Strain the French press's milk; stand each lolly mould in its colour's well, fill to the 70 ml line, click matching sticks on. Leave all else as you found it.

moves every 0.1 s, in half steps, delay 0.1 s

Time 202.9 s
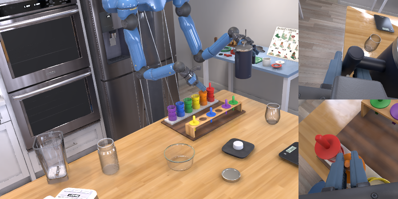C526 R566729727567574496494500400013e464708775 L654683743546547424416494446024e572704820

R500496502500500500500
R498496502
hold
hold
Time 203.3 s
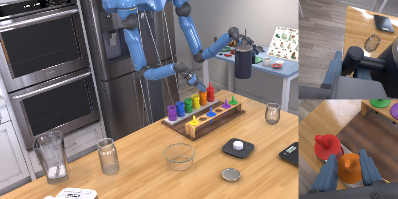C526 R567729727567574496494500400040e465708774 L654683743546547424416495446024e572704820

hold
R498488502
R498474500
R496458496
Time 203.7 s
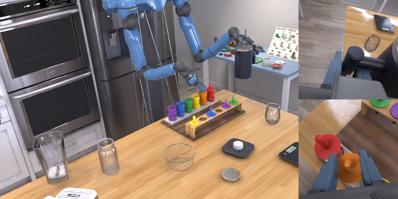C526 R566728727567574496494500400040e465707774 L654683743546547424416495446024e572704820

R495448490
R488454469
R482468445
R474486420
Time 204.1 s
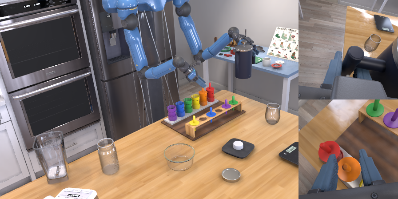C526 R565719723567574496494500400040e468707771 L654683743546547424416494446024e572704820

R469504403
R466512395
R464514393
R464514393
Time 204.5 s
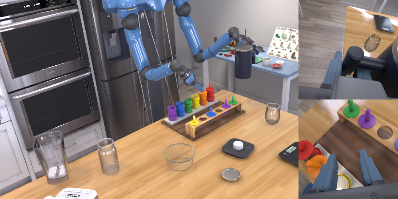C526 R559719703567574496494500400040e471704762 L654683743546547424416494446024e572704820

R466512395
R466512395
R464514393
R464514393
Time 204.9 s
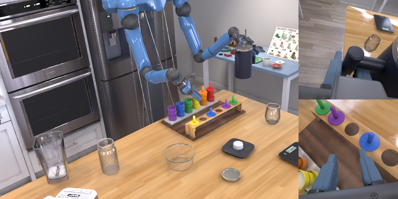C526 R552722679567574496495500400040e473699748 L654683743546547424416494446024e572704820

R466514395
R469512405
R472508420
R478504442
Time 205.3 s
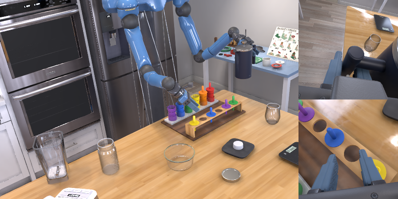C526 R544726656567574497495500400040e474690732 L654683743546547424416494446024e572704820

R487502465
R493500485
hold
hold
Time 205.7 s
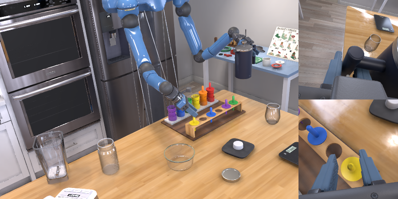C526 R541727646567574496494500400040e474684724 L654683743546547424416495446024e572704820

R498510502
R498524500
R500538500
R500544500
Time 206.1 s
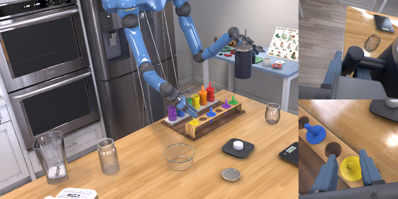C526 R541730646567574496494500400040e474684724 L654683743546547424416494446024e572704820

R498534500
R498518502
hold
R498500502
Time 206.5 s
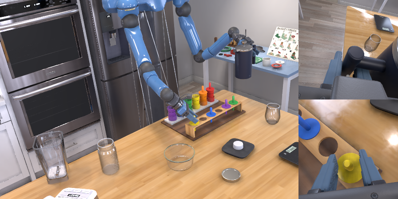C526 R542738646567574496494500400040e475683723 L654683743546547425416495446024e572704820

R498498502500500500467
hold
hold
hold
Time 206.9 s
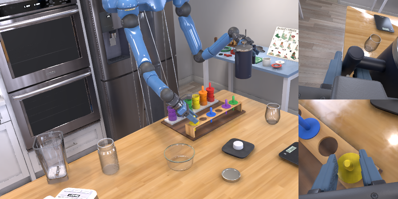C526 R542738646567574496494500400040e475683723 L654683743546547424416495446024e572704820

hold
hold
hold
hold
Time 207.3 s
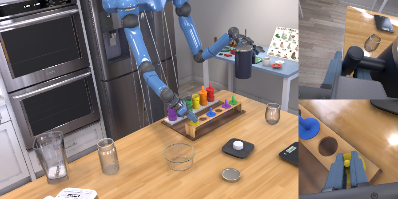C526 R542738646567574496494500400013e475683723 L654683743546547424416495446024e572704820

hold
hold
R498488500
R498476500
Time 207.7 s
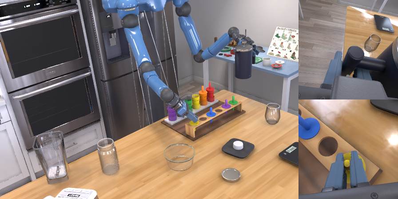C526 R542738646567574496494500400013e475683723 L654683743546547424416495446024e572704820

R498462502
R498448504
R499438512
R502434526
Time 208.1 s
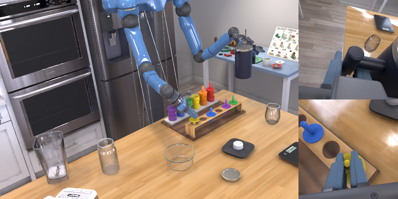C526 R542730646567574496494500400013e475683724 L654683743546547425416495446024e572704820

R505444546500500500500
R507456567
R511470589
R514482603
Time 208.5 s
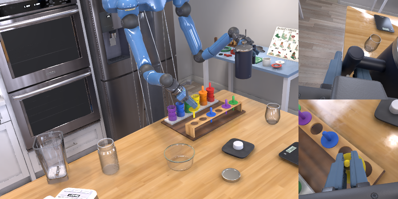C526 R543717658567574495494499400013e474692735 L654683743546547425416495446024e572704820

R516488611
R516490615
R516492615
R516492615
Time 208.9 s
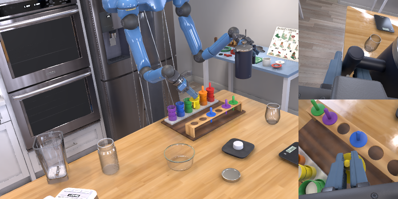C526 R547715679567574495493499400013e472699748 L654683743546547425416495446024e572704820

R516492613
R516492609
R513492595
R508494577
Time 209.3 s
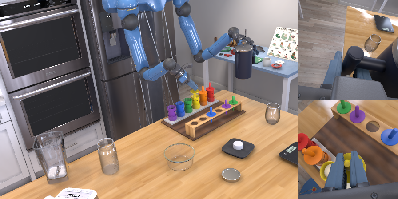C526 R551713704567574495494499400013e468705763 L654683743546547425416495446024e572704820

R504496552
R502498532
R501498514
hold
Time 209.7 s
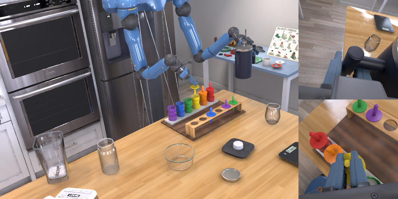C526 R552712716567574496494500400013e465707770 L654683743546547424416494446024e572704820

R498498502
hold
R498500502
R498512504
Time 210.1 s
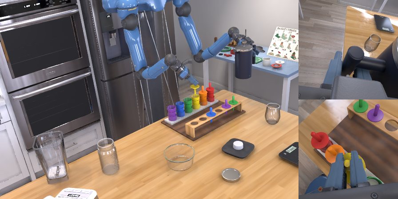C526 R553712716567574496494500400013e465707770 L654683743546547424416495446024e572704820

R498526504
R498544504
R498554502
R496554502
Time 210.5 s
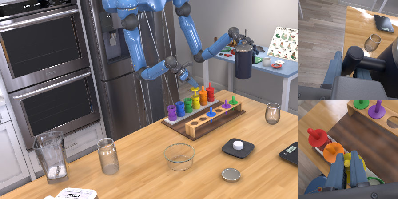C526 R553718717567574496494500400013e463707772 L654683743546547424416494446024e572704820

R496546502
R498534502
R498522502
R498514502
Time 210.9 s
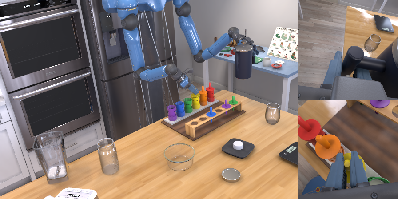C526 R553729717567574496494500400013e460708775 L654683743546547424416494446024e572704820

R496514502
R498514502
hold
hold
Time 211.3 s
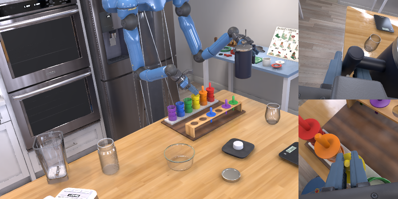C526 R553729717567574495494499400013e460708775 L654683743546547424416494446024e572704820

hold
hold
R498506502502500502527
R498500502
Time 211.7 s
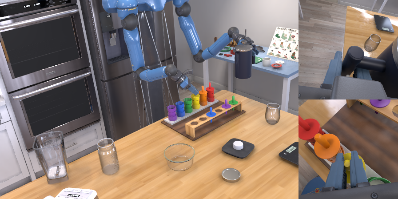C526 R553729717567574496494499400013e460708775 L654683743546547424416494446024e572704820

R498498502
hold
hold
hold
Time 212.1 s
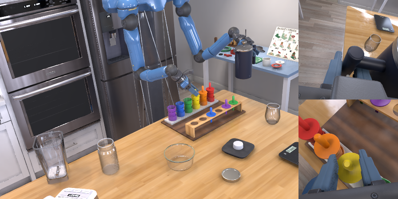C526 R553730717567575496494500400040e460708775 L654683742546547425416494446024e572704820

hold
hold
hold
hold
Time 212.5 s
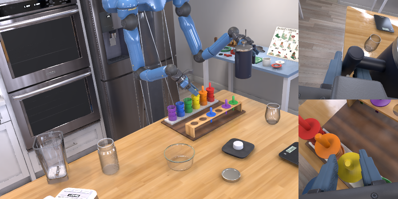C526 R553729717567575496494500400040e461708775 L654683743546547424416494446024e572704820

R498488500
R500476500
R506466498
R518462497
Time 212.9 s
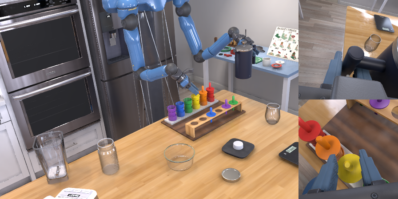C526 R553727716567574496494500400040e461708774 L654683743546547424416495446024e572704820

R539466489
R562476480
R584494472
R597508467
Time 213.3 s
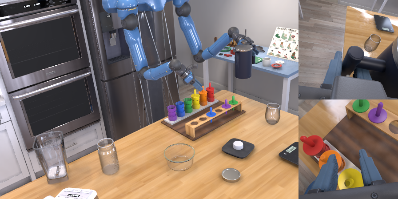C526 R562720714567575496494500400040e469706768 L654683743546547424416494446024e572704820

R603514467
R605514466
R603514465
R601514467
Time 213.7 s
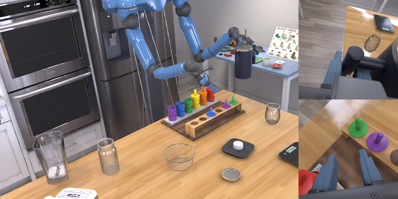C526 R585723706566575497494501400040e485699757 L654683743546547425416494446024e572704820

R590512471
R574510475
R551506484
R531504490
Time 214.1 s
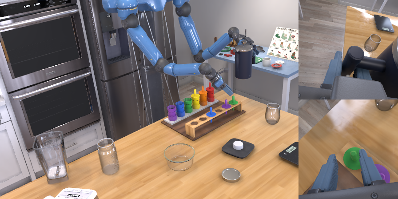C526 R605726699566575497494501400040e501686748 L654683743546547425416494446024e572704820

R512500497
R500498500
hold
hold
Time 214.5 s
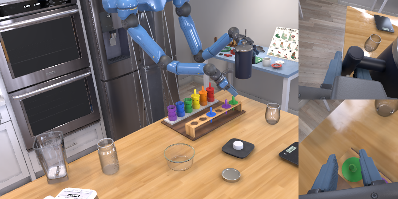C526 R610727697566575496494500400040e505682746 L654683743546547424416494446024e572704820

hold
hold
R498510500498500500500
R496522500
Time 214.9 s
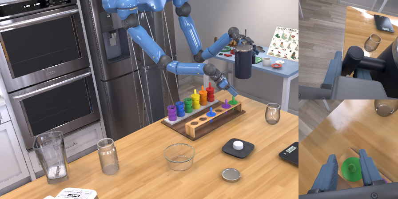C526 R610727697567575496494500400040e505682746 L654683743546547424416494446024e572704820

R494536500
R496542498
R496532498
R498518500
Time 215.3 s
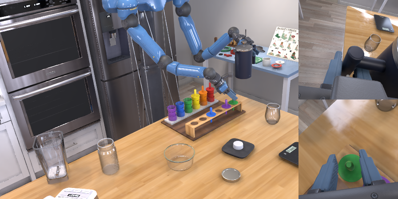C526 R609735697566575496494500400040e505682746 L654683743546547424416494446024e572704820

R498508502
hold
hold
R496498502500500500467
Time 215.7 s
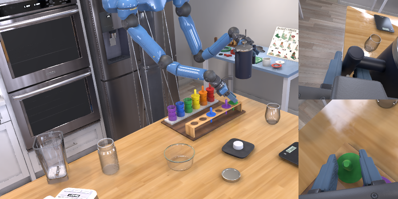C526 R609738696567574496494500400040e506681745 L654683743546547424416494446024e572704820

hold
R498498502
hold
hold
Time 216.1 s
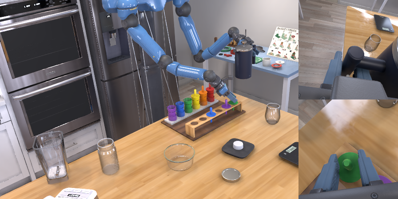C526 R609738696567575496494500400029e506682745 L654683743546547424416495446024e572704820

hold
hold
hold
hold
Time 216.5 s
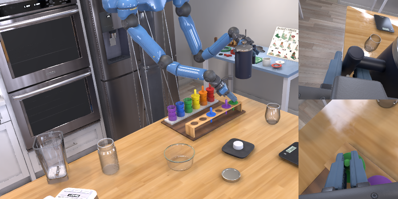C526 R609738697567575496494500400013e506682745 L654683743546547424416494446024e572704820

hold
R498490502
R498478502
R498460502
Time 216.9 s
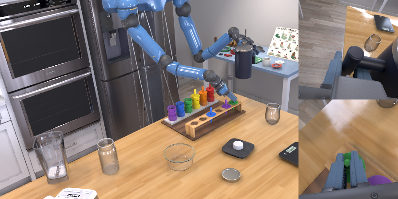C526 R609737697566575496494500400013e506682745 L654683743546547424416494446024e572704820

R496446502
R486436503
R474434504
R453444507
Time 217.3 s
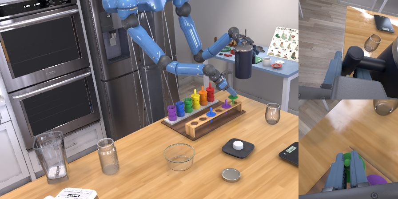C526 R608726697566575495494499400013e504684746 L654683743546547424416495446024e572704820

R433456511
R413472514
R397482514
R387488516
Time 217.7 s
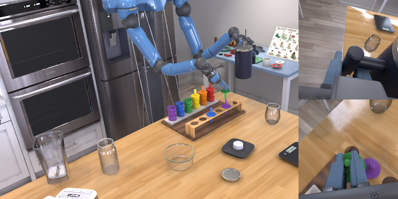C526 R595717699567574495494499400013e494692750 L654683743546547424416494446024e572704820

R384490518
R384492518
R385492516
R387492516
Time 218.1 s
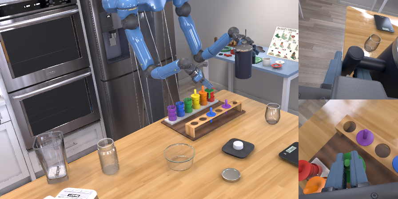C526 R570714702567574495494499400013e478701758 L654683743546547424416495446024e572704820

R393494516
R407494513
R423494510
R447496508
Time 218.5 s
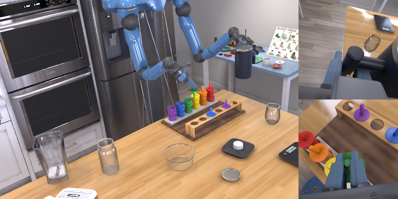C526 R547713705567574495494499400013e466706765 L654683743546547424416495446024e572704820

R467500506
R484500503
hold
R498498502
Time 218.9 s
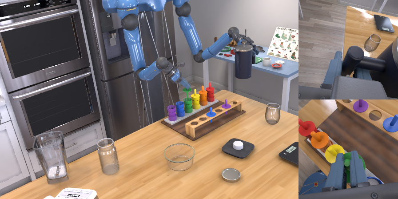C526 R539712706567574496494499400013e462707768 L654683743546547424416495446024e572704820

hold
R498500502500500498500
R498512502
R498526502
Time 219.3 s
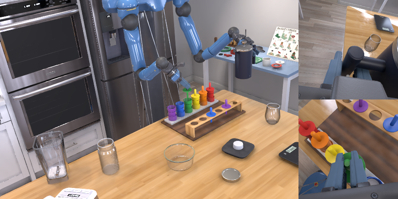C526 R539713706567574496494500400013e462707768 L654683743546547424416495446024e572704820

R498542502
R498556504
R498556504
R498546502
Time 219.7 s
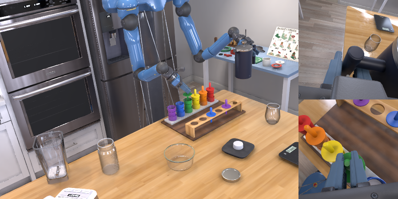C526 R539724707567574496494500400013e459708773 L654683743546547424416494446024e572704820

R498534502
R498522502
R498512502
R498514502
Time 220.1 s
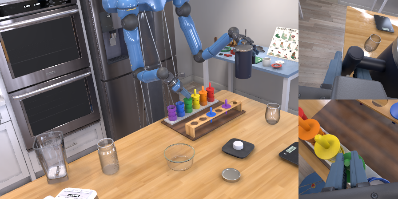C526 R539729707567574496494500400013e458708774 L654683743546547424416495446024e572704820

hold
hold
hold
hold
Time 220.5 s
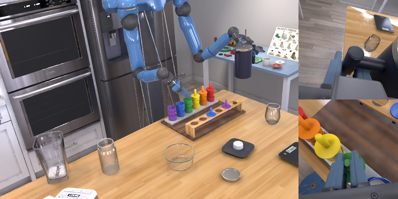C526 R539729707567574495494499400013e458708774 L654683743546547424416494446024e572704820

hold
R498508500502500500527
R498500500
hold
